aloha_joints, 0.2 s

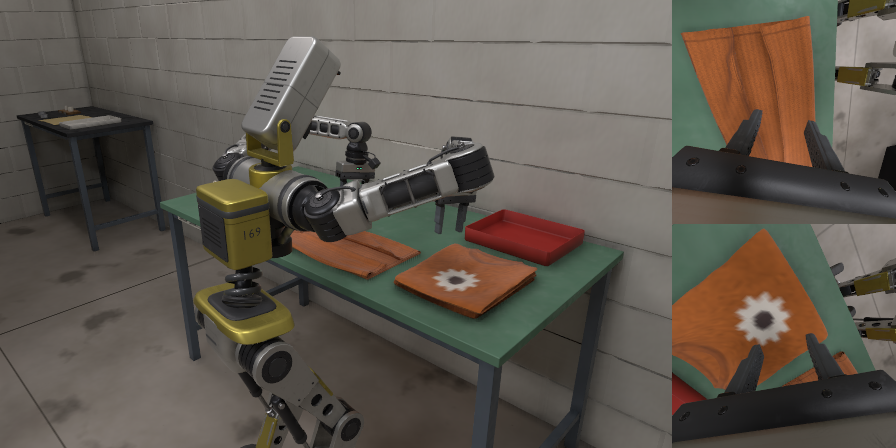R joints 120 44 -117 97 -65 87 -30, 437 -222 990, -11 0 -99, -96 24 11, 56. L joints 111 35 -102 106 113 -89 -37, 388 117 991, -12 0 -99, -96 25 12, 56. Torso joints 369. Base. Camera -564 -1053 1506, 56 74 -36, 79 -61 -2
[1.944, 0.613, -1.780, 1.845, 1.980, -1.547, -0.637, 0.50, 2.090, 0.772, -2.037, 1.695, -1.137, 1.524, -0.519, 0.51, 0.369, 0.000, 0.000, 0.000]

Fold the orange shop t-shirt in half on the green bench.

[1.897, 0.543, -1.775, 1.743, 1.905, -1.529, -0.814, 0.50, 2.122, 0.756, -2.076, 1.819, -1.147, 1.422, -0.262, 0.51, 0.369, 0.000, 0.000, 0.000]
